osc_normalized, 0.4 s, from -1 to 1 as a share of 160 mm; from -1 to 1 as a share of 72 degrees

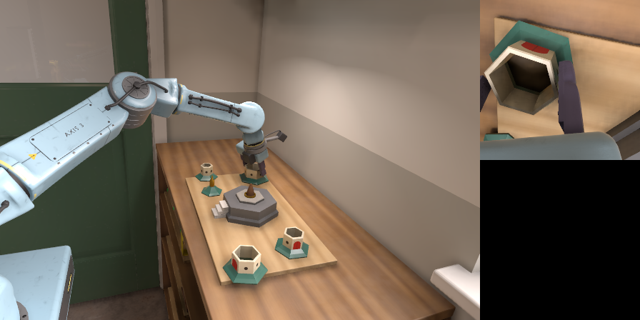R 709 368 51, 34 12 -93, 34 -94 0, 72. Camera 317 -457 464, 33 86 -39, 94 -34 6

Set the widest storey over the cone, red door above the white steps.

[-0.006, 0.019, -0.026, 0.000, 0.000, 0.000, 0.43]
